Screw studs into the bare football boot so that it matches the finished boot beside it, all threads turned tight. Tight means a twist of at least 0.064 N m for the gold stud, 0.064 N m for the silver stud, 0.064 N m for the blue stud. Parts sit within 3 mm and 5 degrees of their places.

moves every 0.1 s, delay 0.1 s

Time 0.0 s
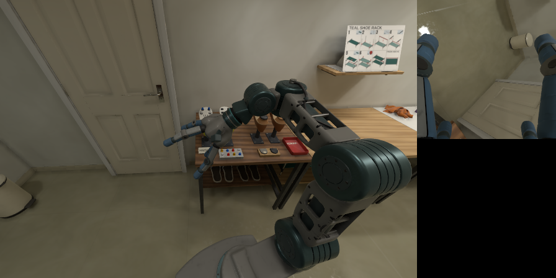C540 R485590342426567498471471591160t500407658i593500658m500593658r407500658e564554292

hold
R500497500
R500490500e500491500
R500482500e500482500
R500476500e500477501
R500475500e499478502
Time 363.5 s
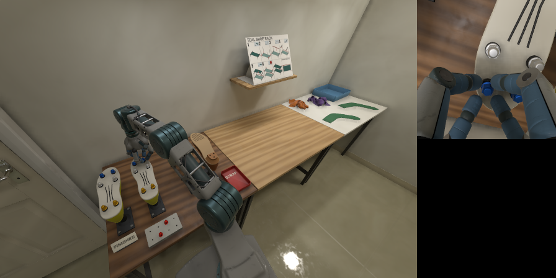C540 R412650389500600500401500484024t500478657i521500657m500522657r478500658e468581343

R501499500500442500500
R500500500500442500500i498500499m500498499r503500499
R499500499500442500500t500504499i492500497m500493497r508500497
R500500500501443500500t500501500i498500499m500498499r503500499
R500501500501443500500t500505498i493500497m500493497r508500497
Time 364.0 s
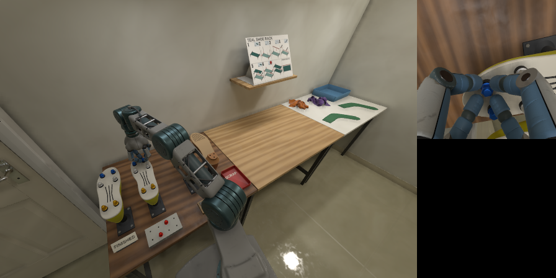C540 R412650389500600500464500407019t500480656i518500656m500518656r482500656e469583345

R500502500500442500500t500499501i503500502m500503502r497500502e503507502
R500502500500442500500r496500502
R501502500500451500500t500502502i505500502m500505502r496500502
R500500500500471500500i503500501
R500500500500488500500t500505500
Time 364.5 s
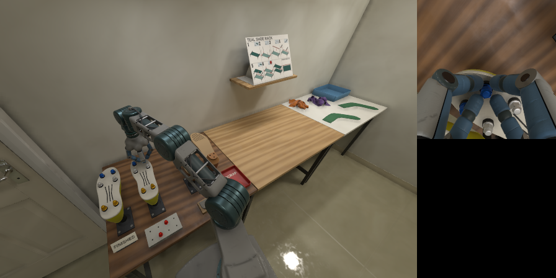C540 R412650389500600500554500416020t500482658i520500657m500521657r480500658e470586345

R500500501500496500500t500506500
R501500500500507500500t500503498i495500498m500495498r505500498
R500500499500529500500t500506496i489500495m500489496r512500495
R500500499500548500500t500510493i483500491m500483492r517500491
R501500500500557500500t500511494i485500492m500485492r515500492
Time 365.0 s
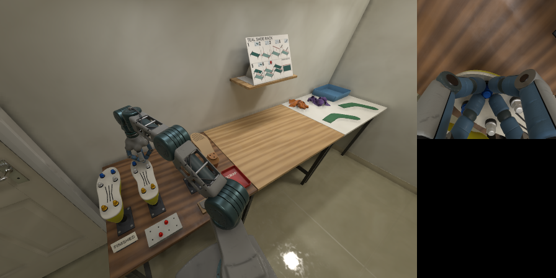C540 R412650389500600500536500407013t500485657i515500655m500517656r485500656e470585345

R501499500500558500500i488500494m500486493
R500499500500558500500r513500493
R500499500500558500500
R500499500500558500500
R500499500500558500500
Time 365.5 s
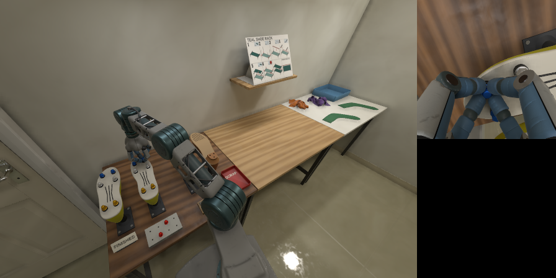C540 R412651389500600500438500422012t500486656i514500655m500517656r485500656e469583344

R500499500500558501500
R500499501500558501500
R499499501500558500500e498500499
R499499501500558500500
R500499501500558500500
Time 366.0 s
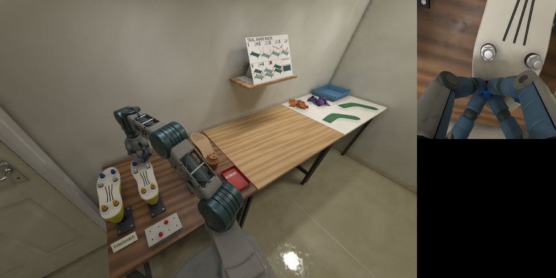C540 R412650389500600500401500514012t500486657i514500655m500517656r485500656e468581343

R500499501500558500500
R500499502500558500500
R500499502500558501500
R500499502500558501500
R500499502500558500500
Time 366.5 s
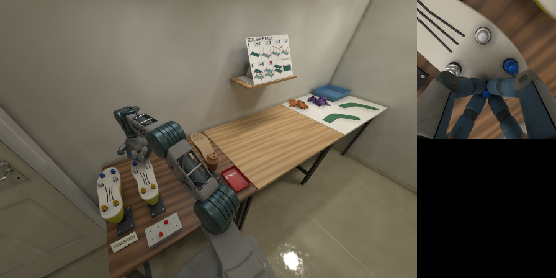C540 R412650388500600500462500592012t500486657i514500655m500517656r485500656e467579342

R500499502500558500500
R501499502500558500500
R501499502500558500500i489499494r513499494
R501499502500558500500i489499494r512499494
R501499502501558500500i489499494r513499493
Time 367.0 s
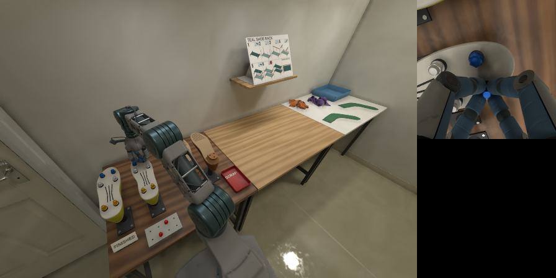C540 R412651388500600500560500580012t500486657i514500655m500517656r485500656e465578340

R502499501501558500500i489499494r513499493
R502499501500558500500i489499494r513498493e500499499
R502499501500558500500i489498494r513498493
R502499501500558500500i489498494r513498493
R502499501500550500500t500506497i493499497m500492496r508499496
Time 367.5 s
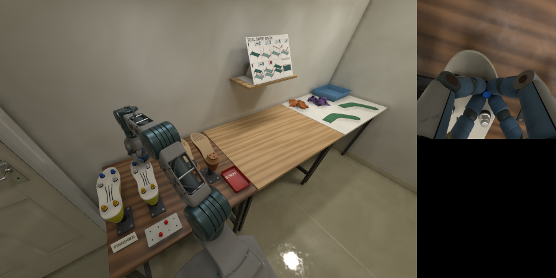C540 R412650388500600500599500489012t500486657i514500655m500517656r485500656e464577338

R502499501500529500500t500501499i499500499m500499499r501500499
R501499500500511500500t500498500i502500500m500502500r498500500
Rt500498500i503500500m500502500r498500500
Ri502500500
R501500500i501500500
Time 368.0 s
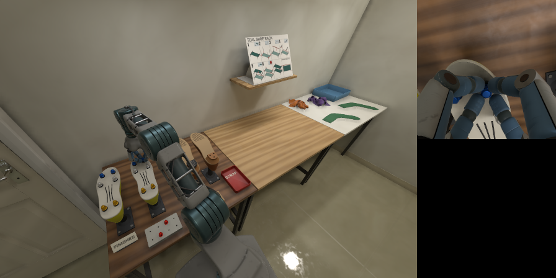C540 R412650389500600500589500453017t500483657i516500655m500519656r482500656e463577337

R501500500500500500500i498500500m500498500
Ri498500500
Rt500498500i501500500m500501500r498500500
R500500500500499500500t500498499m500501500
R500500500500496500500t500498499
R500500500500480500500t500497500i503500501m500502500r498500500
R500500500500461500500t500497501i504500502m500503501r498500501
R500500500500448500500i504500502m500503501r498500501
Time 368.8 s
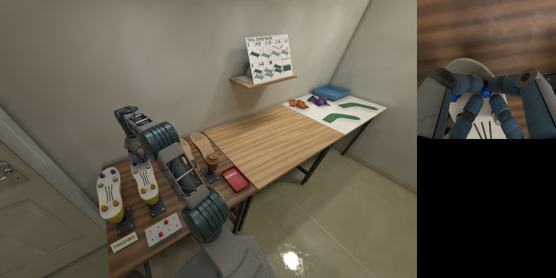C540 R412650389500600500593500464020t500480656i518500655m500519656r480500656e463577338

R500500500500444500500i503500501m500503501r498500501
R500500500500442500500i502500501m500502501
R500500500500442500500t500499500
R500500500500442500500i501500500r499500500
R500500500500443500500i501500500
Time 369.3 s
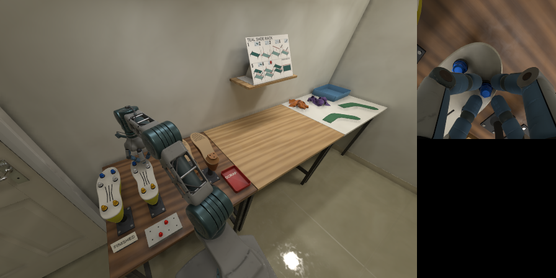C540 R412650389500600500581500558026t500478657i522500657m500522657r478500657e465577339

R500499500500443500500
R500499500500442500500
R501500500500442500500
R501500500500443500500
R500500500500443500500
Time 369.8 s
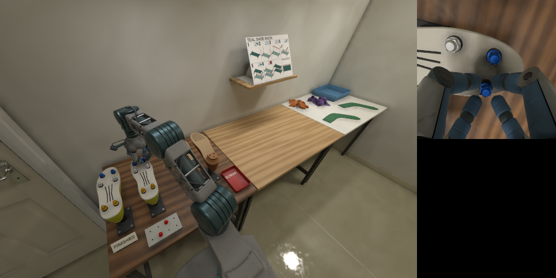C540 R412650389500600500492500600026t500477657i523500657m500523657r477500657e466578341

R500500500500442500500
R500500500500442500500
R500500500500443500500
R500500500500443500500e503506505
R500500500500442500500
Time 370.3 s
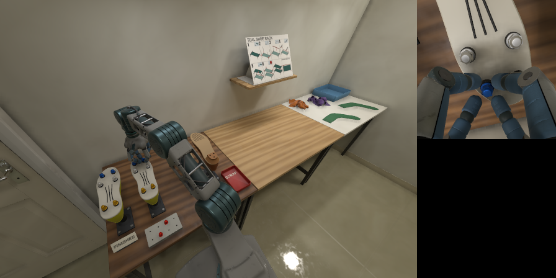C540 R412650389500600500410500544026t500477657i523500657m500523657r477500657e468580343

R501500500500442500500
R500500500501442500500
R499500500501443500500
R500500500500443500500t500502500i498500500m500498500r502500500
R500500500500442500500t500502499i496500498m500496498r504500498
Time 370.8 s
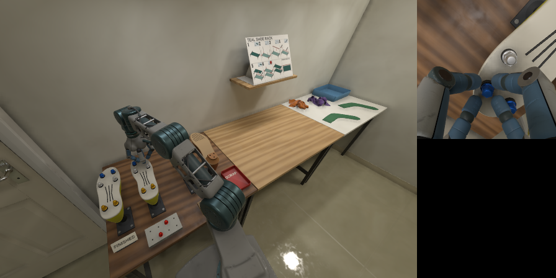C540 R412650389500600500416500445026t500477657i523500657m500523657r477500657e469582344

R500500500500442500500t500502500i498500500m500498500r502500500
R500500500500443500500t500502499i496500498m500495498r505500498
R500500500501443500500t500506498i490500496m500490496r510500496
R501500500501442500500t500501500i499500500m500499500r501500500
R501499500500444500500t500503499i496500498m500495498r504500498e502506502
